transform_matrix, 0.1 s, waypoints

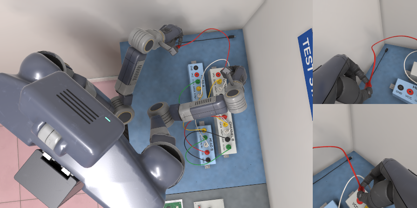R 532 -219 977, 10 51 -85, 94 -34 -9, 1, tips 16 36 124, 16 58 126, 7 45 64, -10 42 57, -22 41 52. L 476 0 1037, 4 -35 -94, -100 -8 -1, 1, tips 15 -35 123, 16 -58 124, 7 -45 63, -10 -43 57, -22 -42 51. Base. Camera 148 -143 2012, 9 7 -99, 61 -79 0
right matrix: 0.330 0.938 0.105 0.532 0.791 -0.336 0.511 -0.219 0.515 -0.086 -0.853 0.977; gripper: 0.001; thumb: 0.016 0.036 0.124; index: 0.016 0.058 0.126; middle: 0.007 0.045 0.064; ring: -0.010 0.042 0.057; little: -0.022 0.041 0.052
left matrix: 0.070 -0.997 0.041 0.476 -0.933 -0.080 -0.352 0.000 0.354 -0.014 -0.935 1.037; gripper: 0.001; thumb: 0.015 -0.035 0.123; index: 0.016 -0.058 0.124; middle: 0.007 -0.045 0.063; ring: -0.010 -0.043 0.057; little: -0.022 -0.042 0.051
base: 0.000 0.000 0.000

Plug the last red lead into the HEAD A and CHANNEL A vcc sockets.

right matrix: 0.378 0.906 0.192 0.530 0.686 -0.413 0.599 -0.219 0.622 -0.095 -0.778 0.934; gripper: 0.000; thumb: 0.016 0.044 0.122; index: 0.017 0.050 0.123; middle: 0.007 0.045 0.065; little: -0.021 0.041 0.052
left matrix: 0.011 -1.000 0.028 0.508 -0.873 -0.023 -0.487 -0.009 0.487 -0.019 -0.873 1.006; thumb: 0.016 -0.047 0.120; index: 0.017 -0.049 0.121; middle: 0.006 -0.045 0.064; ring: -0.010 -0.043 0.056; little: -0.021 -0.042 0.051
